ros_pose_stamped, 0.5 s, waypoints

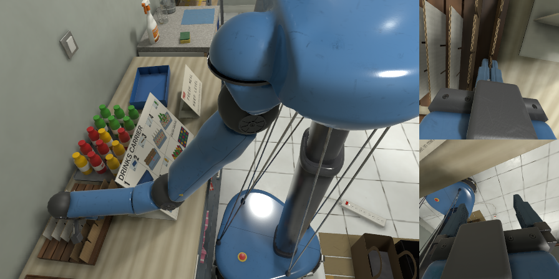R 321 -494 929, 0 0 -100, 0 -100 0, 94. L 585 320 865, 5 -30 -95, -99 -17 0, 6. Base. Camera 14 588 1761, 24 -60 -76, -95 -30 -7
right_pose: {position: {x: 0.3205, y: -0.4945, z: 0.9289}, orientation: {x: 1.000, y: 0.000, z: -0.001, w: 0.000}}
right_gripper: {position: 0.0940}
left_pose: {position: {x: 0.5846, y: 0.3203, z: 0.8650}, orientation: {x: 0.756, y: -0.636, z: 0.119, w: 0.100}}
left_gripper: {position: 0.0062}
base: {forward: 0.0000, left: 0.0000, turn_left: 0.000}

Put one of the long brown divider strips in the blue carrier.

right_pose: {position: {x: 0.3206, y: -0.4945, z: 0.9291}, orientation: {x: 1.000, y: 0.000, z: -0.001, w: 0.000}}
left_pose: {position: {x: 0.6005, y: 0.3401, z: 0.9941}, orientation: {x: 0.846, y: -0.512, z: 0.130, w: 0.079}}
left_gripper: {position: 0.0000}
